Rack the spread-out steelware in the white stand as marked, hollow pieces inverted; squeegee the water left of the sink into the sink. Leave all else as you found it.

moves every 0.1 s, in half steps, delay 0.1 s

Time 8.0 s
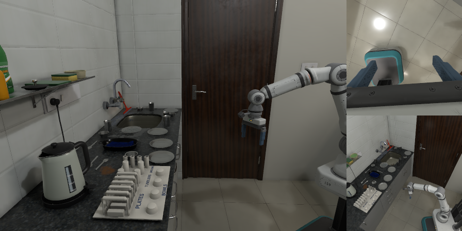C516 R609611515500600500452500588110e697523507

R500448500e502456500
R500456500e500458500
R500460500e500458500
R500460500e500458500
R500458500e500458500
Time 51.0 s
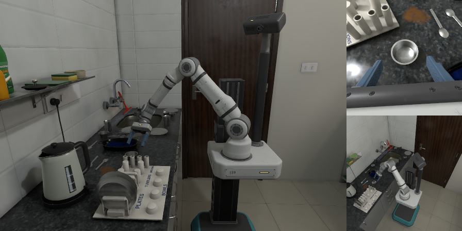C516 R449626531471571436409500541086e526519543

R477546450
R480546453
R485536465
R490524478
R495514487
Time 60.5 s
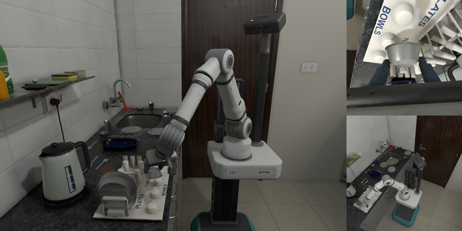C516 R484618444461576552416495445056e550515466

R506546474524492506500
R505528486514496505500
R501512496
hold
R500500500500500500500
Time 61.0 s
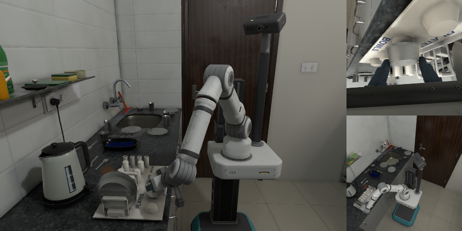C516 R485627438454564562419500441056e548523456

hold
R500500502
R499504504502500500500
R497510505502502500500
R497520503
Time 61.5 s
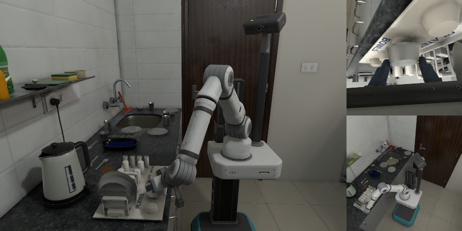C516 R485628439454564562419500441056e548524456

R499528502
R500526502
R500518500
hold
hold
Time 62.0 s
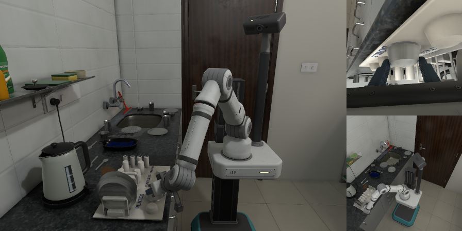C516 R485632439454563563419500441057e546526454

hold
R500500498500500500500
hold
hold
hold
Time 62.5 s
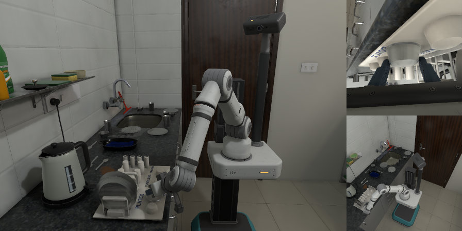C516 R485632439454562563419500441057e547526454

R500500500500500500500
hold
hold
hold
hold
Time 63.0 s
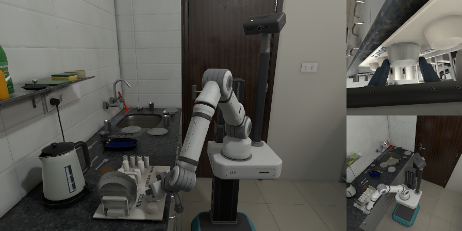C516 R485632439454562563419500441057e547526454

R500500500500500500514
hold
hold
hold
hold
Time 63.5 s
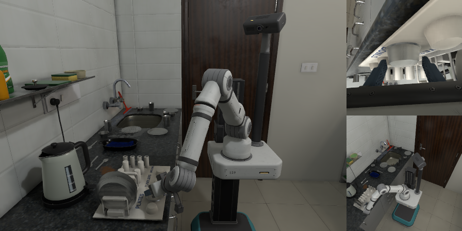C516 R485632439454562563419500441071e547526454

hold
R503498495500500498500
R510496489498500499500
R515486486496502499500
R520474489496504499500
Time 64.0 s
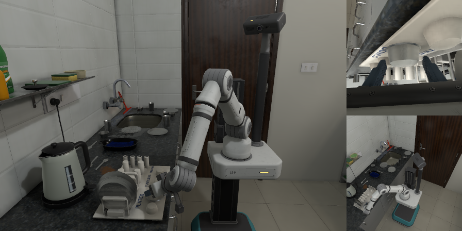C516 R486631438455563563419500441071e548525454

R516468515492512500500
R508470558484524500500
R499476597480532501460
R495484623480538501460
R495492633482542502460
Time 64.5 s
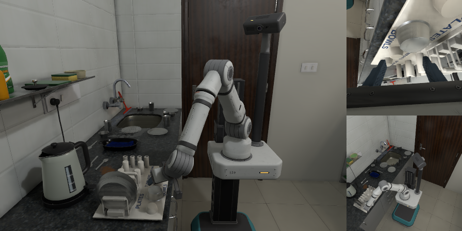C516 R488624451466571562409493458071e548515468

R494496635482546502500
R494498635484546504463
R494500635485548506500
R493502633485550506500
R491502634487550507500
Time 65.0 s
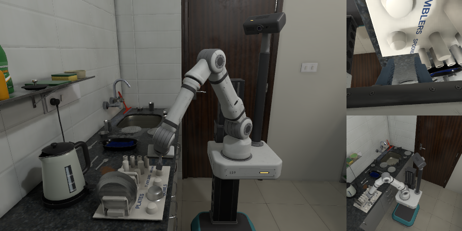C516 R487624487490580559401486501030e544507489

R491504634488550509500
R493504631488552511500
R491506632489554513500
R489506632489554515500
R489506632492552516500
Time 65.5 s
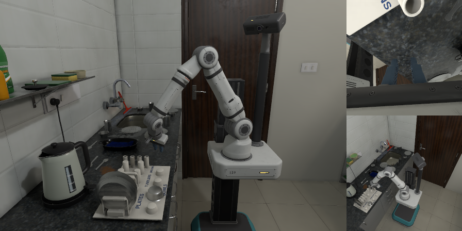C516 R484625523508587549415480549024e541505509

R489506632492552518500
R487506633493552520500
R485506633495550520500
R485506633497548521500
R483506634497546523500
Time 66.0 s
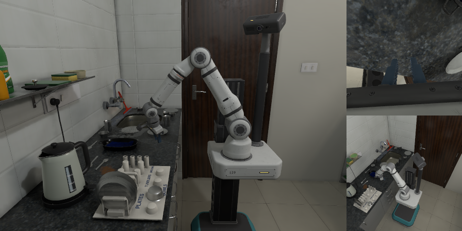C516 R481627558513592536452474584024e538507527

R483504634500544525500
R483504634500544525500
R483502624501538522500
R485500607503532520500
R488500579502524518500
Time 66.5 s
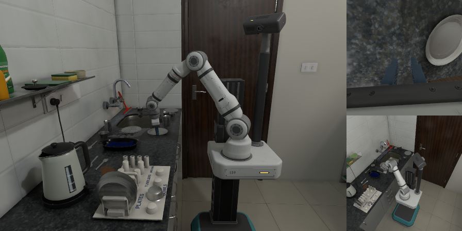C516 R477628593506595531494470595024e537512544

R492500551503516512500
R494500526501508506500
R496500509
hold
hold
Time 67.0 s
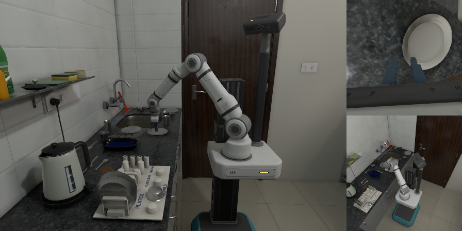C516 R476628603502595531507469595024e536513548

hold
hold
R493514506
R486532512500498500500
R489548515
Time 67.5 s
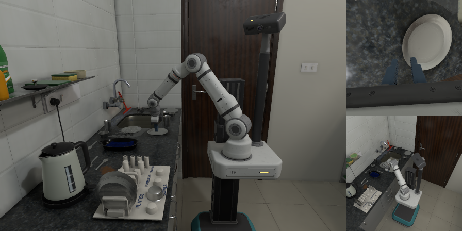C516 R475630604502595531507469595024e534516549

R496550515
R501540512
R500526508
R501516504
R501512504
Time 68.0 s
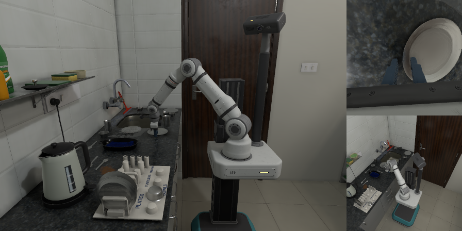C516 R474640607502595531506469595024e530521553

R500510502500500500496
hold
hold
R501508504502500500496
hold
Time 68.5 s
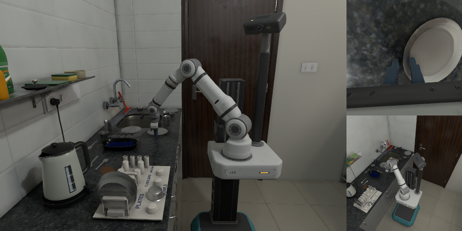C516 R474641607502595531506469595017e530521553

R499508504500500500496
hold
R500506502500500500496
hold
R500506500502500500497
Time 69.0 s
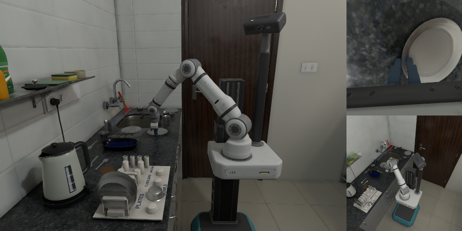C516 R474641607502595531506469595011e530521553

hold
hold
hold
hold
R500496500
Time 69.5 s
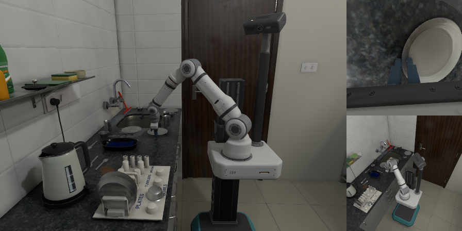C516 R474641607502595532506468594010e530521553

R500484500
R500466500
R500452500498500500497
R500444498
R500442498
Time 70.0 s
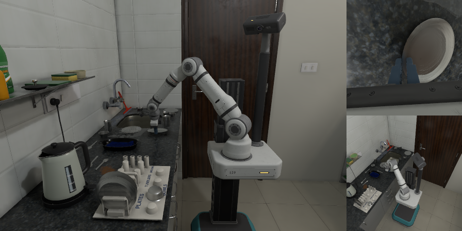C516 R474633607502595532506468595008e534517551

R500442498
R500444498
R499446488498500500497
R498450474496500501500
R493456444492500500500
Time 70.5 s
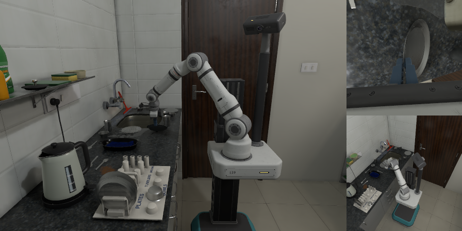C516 R474618605502595531506469595004e540511546

R489460414490500500505
R486462390486500501500
R486466376484500500500
R485466372484500500500
R485466372484500502500
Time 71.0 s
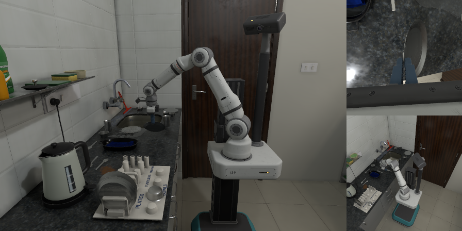C516 R471608579501598519506481598004e545504534

R485464372484500502500
R483462372484500500500
R483462372484500500500
R483462372484500502500
R483462372484500502500
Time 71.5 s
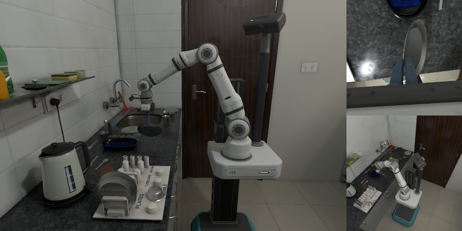C516 R467598545500600506506494600004e550501523

R483462372486500501500
R483464372486500501500
R485464372484500502500
R483464370482500502500
R483464370484500500500
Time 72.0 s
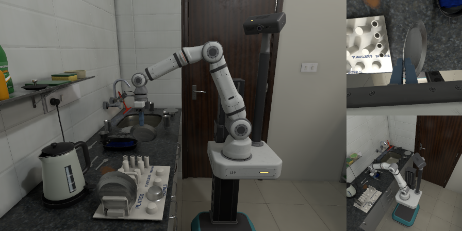C516 R463588511499600492506508599004e552500515

R483466370484500500500
R483468370482500502500
R483470370482500502500
R482474368482502502500
R482478367480502501500
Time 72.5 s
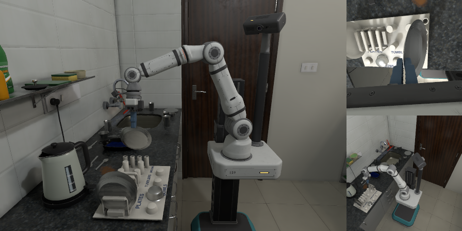C516 R459579477498597477506523597004e548501507

R482484367478500501500
R482492368478500501500
R483500372478500501500
R486510390478500503500
R487518413480500503500
